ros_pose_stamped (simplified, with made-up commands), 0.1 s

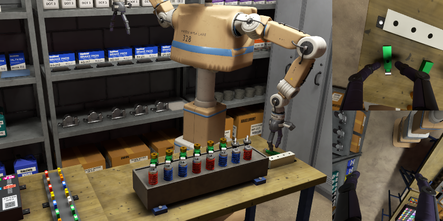R 312 -354 1334, 0 0 -100, 0 100 0, 126, tips 0 -74 146, 0 74 147. L 52 466 843, 0 0 -100, 100 1 0, 32, tips 0 25 146, 0 -24 146. Base. Camera 1452 1135 1582, -66 -66 -35, -71 71 0
right_pose: {position: {x: 0.3117, y: -0.3543, z: 1.3339}, orientation: {x: -0.001, y: -1.000, z: 0.000, w: 0.001}}
right_gripper: {position: 0.1261}
right_thumb: {thumb_x: 0.0000, thumb_y: -0.0744, thumb_z: 0.1461}
right_index: {index_x: 0.0000, index_y: 0.0736, index_z: 0.1467}
left_pose: {position: {x: 0.0519, y: 0.4662, z: 0.8427}, orientation: {x: -0.705, y: -0.709, z: -0.001, w: 0.001}}
left_gripper: {position: 0.0322}
left_thumb: {thumb_x: 0.0000, thumb_y: 0.0247, thumb_z: 0.1458}
left_index: {index_x: 0.0000, index_y: -0.0240, index_z: 0.1465}
base: {forward: 0.0000, left: 0.0000, turn_left: 0.000}

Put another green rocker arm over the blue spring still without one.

right_pose: {position: {x: 0.3115, y: -0.3545, z: 1.3339}, orientation: {x: -0.001, y: -1.000, z: 0.000, w: 0.001}}
left_pose: {position: {x: 0.0522, y: 0.4661, z: 0.8395}, orientation: {x: -0.705, y: -0.709, z: -0.001, w: 0.001}}
left_gripper: {position: 0.0321}
left_thumb: {thumb_x: 0.0000, thumb_y: 0.0248, thumb_z: 0.1457}
left_index: {index_x: 0.0000, index_y: -0.0243, index_z: 0.1465}
base: {forward: -0.0001, left: 0.0001, turn_left: 0.000}
